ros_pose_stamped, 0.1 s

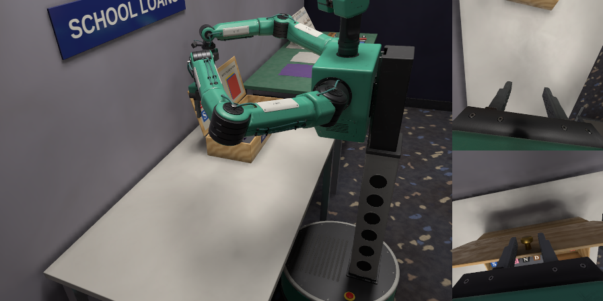R 738 -205 312, 0 0 -100, -1 -100 0, 40. L 500 304 353, 0 1 -100, -100 0 0, 60. Base. Camera -122 1417 961, 38 -77 -52, -91 -41 -7
right_pose: {position: {x: 0.7379, y: -0.2048, z: 0.3122}, orientation: {x: 1.000, y: -0.005, z: -0.002, w: 0.000}}
right_gripper: {position: 0.0397}
left_pose: {position: {x: 0.5000, y: 0.3043, z: 0.3531}, orientation: {x: -0.707, y: 0.707, z: 0.003, w: 0.002}}
left_gripper: {position: 0.0595}
base: {forward: 0.0000, left: 0.0000, turn_left: 0.000}

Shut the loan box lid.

right_pose: {position: {x: 0.7385, y: -0.2052, z: 0.3123}, orientation: {x: 1.000, y: -0.005, z: -0.002, w: 0.000}}
right_gripper: {position: 0.0347}
left_pose: {position: {x: 0.5000, y: 0.3041, z: 0.3532}, orientation: {x: -0.707, y: 0.707, z: 0.002, w: 0.002}}
base: {forward: -0.0001, left: 0.0001, turn_left: 0.000}
